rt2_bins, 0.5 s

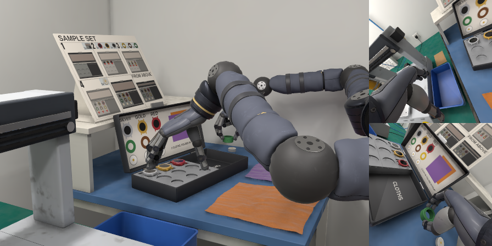R 378 -649 93, 9 -2 -100, 99 -9 9, 33, tips 15 22 124, 24 69 125, 6 71 125, -10 43 56, -22 42 51. L 572 -87 166, 0 0 -100, -97 26 0, 96, tips 15 12 123, 21 -106 124, 4 -106 125, -13 -107 122, -28 -104 102. Base. Camera 584 754 432, -3 -98 -20, -100 3 0

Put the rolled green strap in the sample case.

0 164 201 134 129 128 148 208 128 128 128 128 128 128 128 128 128 128 128 128 128 128 128 128 128 128 128 128 128 0 128 128 128 128 128 128 128 128 128 128 128 128 128 128 128 128 128 128
